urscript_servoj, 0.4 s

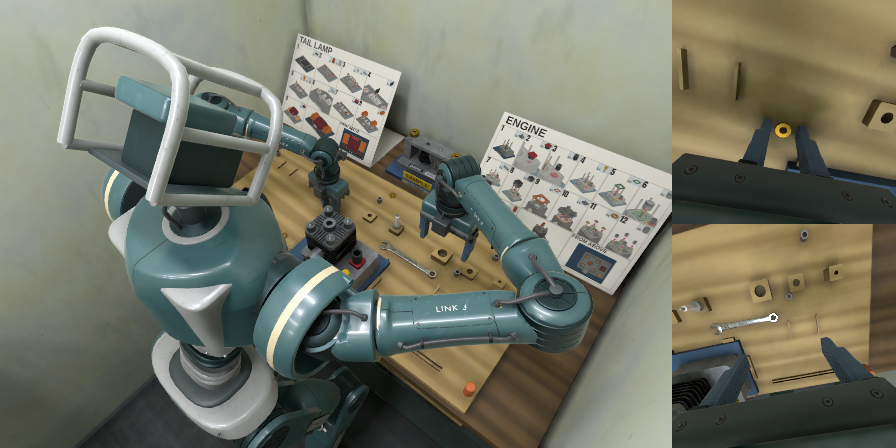R joints 107 55 -107 113 -82 84 56, 419 -232 187, 1 0 -100, 1 -100 0, 92. L joints 81 35 -103 99 -100 73 66, 446 139 27, 0 0 -100, -1 -100 0, 32. Torso joints 357. Base. Camera -129 -464 947, 45 46 -77, 66 -75 -7
servoj([1.8745, 0.9558, -1.8623, 1.9797, -1.4312, 1.4607, 0.9840]) # right
rq_move(41) # right
servoj([1.4163, 0.6126, -1.8046, 1.7195, -1.7516, 1.2751, 1.1437]) # left
rq_move(181) # left
set_torso([0.357])
set_base([0.000, 0.000, 0.0000])

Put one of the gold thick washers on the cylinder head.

servoj([1.8744, 0.9551, -1.8621, 1.9787, -1.4307, 1.4612, 0.9837]) # right
servoj([1.4144, 0.6152, -1.8052, 1.7202, -1.7539, 1.2715, 1.1416]) # left
rq_move(195) # left
